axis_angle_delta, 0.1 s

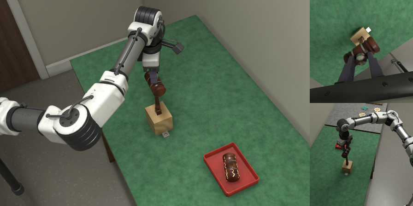R 755 13 266, 0 0 -100, -35 -94 0, 30. Camera 557 -844 1189, 14 62 -77, 95 -30 -8

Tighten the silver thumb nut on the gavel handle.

rotation: 0.00 0.00 1.00 31.0
